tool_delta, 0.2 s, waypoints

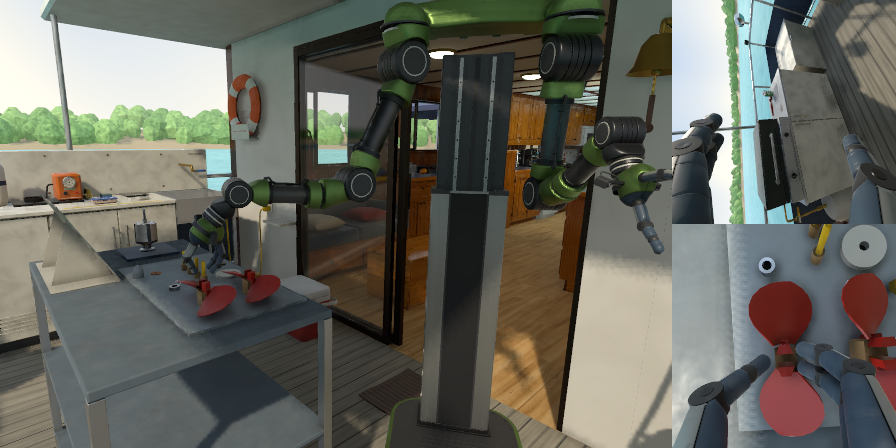R -365 340 1077, -23 94 26, 75 0 66, 28, tips 0 -23 145, 12 22 147, -12 22 147. L 621 125 736, -1 37 -93, 1 93 37, 126, tips 0 75 145, 12 -74 147, -12 -74 147. Base. Camera 456, 0 20 98, 100 0 0

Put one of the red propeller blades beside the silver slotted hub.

R500500506500500500501t500501501i500500500m500500500 L500500500500500500500i500500500m500500500 B500500500
